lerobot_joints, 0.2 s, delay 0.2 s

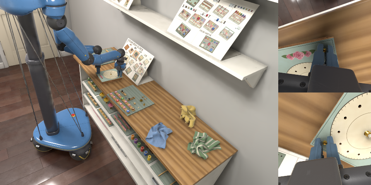R joints -23 25 66 0 -90 148, 541 -17 847, 0 0 -100, -82 57 0, 12. L joints -28 -6 106 0 -99 -164, 359 67 847, 0 0 -100, 21 98 0, 8. Torso joints 757. Base. Camera 120 -1501 1862, 31 73 -61, 94 -32 10
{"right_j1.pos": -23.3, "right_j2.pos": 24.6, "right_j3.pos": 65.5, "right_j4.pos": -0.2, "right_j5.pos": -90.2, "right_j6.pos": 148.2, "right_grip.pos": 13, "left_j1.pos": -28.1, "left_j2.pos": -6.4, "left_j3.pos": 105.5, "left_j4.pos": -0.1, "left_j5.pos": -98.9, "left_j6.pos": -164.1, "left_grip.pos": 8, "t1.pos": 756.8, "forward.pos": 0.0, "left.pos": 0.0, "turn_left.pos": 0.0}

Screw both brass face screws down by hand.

{"right_j1.pos": -23.3, "right_j2.pos": 24.6, "right_j3.pos": 65.5, "right_j4.pos": -0.2, "right_j5.pos": -90.2, "right_j6.pos": 148.7, "right_grip.pos": 24, "left_j1.pos": -28.1, "left_j2.pos": -6.5, "left_j3.pos": 105.5, "left_j4.pos": 0.0, "left_j5.pos": -98.8, "left_j6.pos": -164.8, "left_grip.pos": 24, "t1.pos": 756.7, "forward.pos": 0.1, "left.pos": 0.0, "turn_left.pos": 0.0}
